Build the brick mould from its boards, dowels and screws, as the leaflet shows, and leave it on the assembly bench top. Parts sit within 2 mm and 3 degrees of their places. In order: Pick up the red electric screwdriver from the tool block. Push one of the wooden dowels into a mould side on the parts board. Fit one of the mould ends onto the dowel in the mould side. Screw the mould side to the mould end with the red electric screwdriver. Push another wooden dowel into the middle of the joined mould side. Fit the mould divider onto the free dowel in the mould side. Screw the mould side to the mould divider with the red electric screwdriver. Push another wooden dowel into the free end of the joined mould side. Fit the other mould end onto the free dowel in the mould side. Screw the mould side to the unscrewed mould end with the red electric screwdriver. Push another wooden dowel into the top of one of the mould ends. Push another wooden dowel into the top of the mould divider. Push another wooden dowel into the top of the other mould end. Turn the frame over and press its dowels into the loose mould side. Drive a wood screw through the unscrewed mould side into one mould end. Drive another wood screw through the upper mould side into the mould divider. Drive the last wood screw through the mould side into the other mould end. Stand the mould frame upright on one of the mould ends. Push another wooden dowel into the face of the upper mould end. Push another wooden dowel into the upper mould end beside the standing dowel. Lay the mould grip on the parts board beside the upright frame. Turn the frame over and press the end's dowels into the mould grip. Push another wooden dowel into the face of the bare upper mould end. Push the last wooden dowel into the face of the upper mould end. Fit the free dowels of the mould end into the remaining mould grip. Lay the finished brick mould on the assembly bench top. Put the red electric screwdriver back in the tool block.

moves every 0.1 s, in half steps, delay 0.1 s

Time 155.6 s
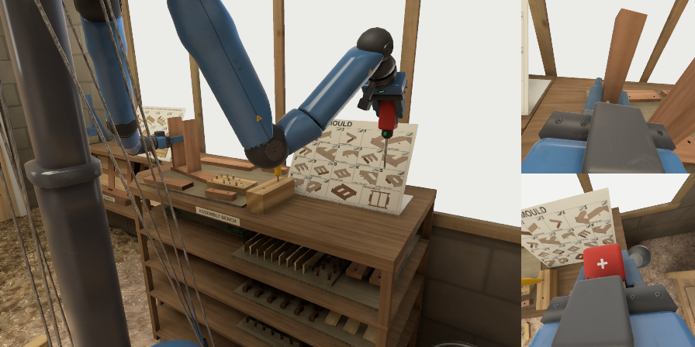C518 R587535480541571558582500442046e502541424 L402578633573501569569499427038e382542525

R571496569500496500500 L485500486
R568494564500496498500 L470498471
R558494552500496498500 L458498460
R546494541 L454498455
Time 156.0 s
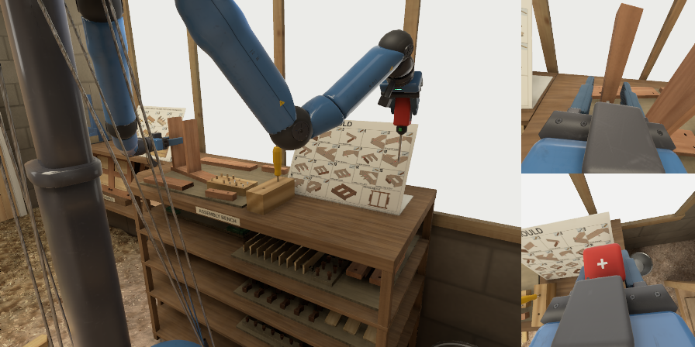C518 R602535495539571559583500445046e515532432 L397578628573501569569499427050e381543520

R525494524 L458498458
L464500466
L477500483
R498498500500498500500 L491500494
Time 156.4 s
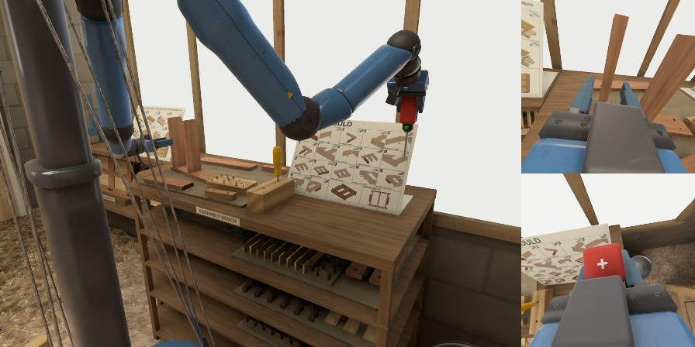C518 R605535498539571559583500445046e517530434 L389578621573501569569499427050e380545516

hold
hold
hold
hold
R498496498
